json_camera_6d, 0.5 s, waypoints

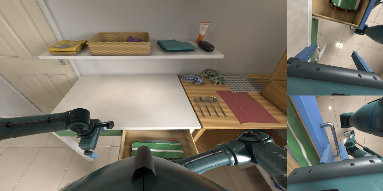R 86 400 476, 1 71 71, 1 71 -71, 23. L -215 225 490, 0 69 72, 2 72 -69, 110. Base. Head 0 43. Camera 1403, 0 -73 -68
{"right": {"position": [0.086, 0.400, 0.476], "rotation": [1.000, -0.010, 0.000, 0.007, 0.707, -0.707], "gripper": 0.023}, "left": {"position": [-0.215, 0.225, 0.490], "rotation": [1.000, -0.014, 0.014, 0.020, 0.722, -0.692], "gripper": 0.110}, "base": [0.000, 0.000, 0.000], "head": [0.000, 0.750]}

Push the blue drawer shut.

{"right": {"position": [0.087, 0.405, 0.481], "rotation": [1.000, -0.008, 0.001, 0.006, 0.707, -0.707], "gripper": 0.023}, "left": {"position": [-0.219, 0.225, 0.490], "rotation": [1.000, -0.014, 0.017, 0.022, 0.721, -0.692], "gripper": 0.110}, "base": [0.000, 0.000, 0.000], "head": [0.002, 0.748]}
